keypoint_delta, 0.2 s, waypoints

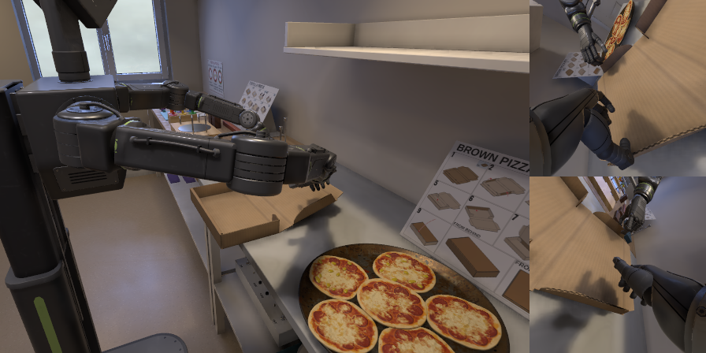R 162 434 848, 30 94 14, -12 -11 99, 0, tips 54 80 67, 19 67 88, 4 71 94, -11 66 89, -27 58 76. L 47 438 1088, 30 94 15, -60 6 80, 32, tips 13 -9 91, 13 -70 92, 5 -36 62, -8 -34 55, -18 -33 50. Base. Camera 1380, 0 40 92, 100 0 0

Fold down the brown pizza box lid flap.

R505487524488503504495501504t500500500i500500499m500500500r500500500l499500500 L507491485488502504496502500t500500500i500499500m500500501r499500500l500500500 B500500500
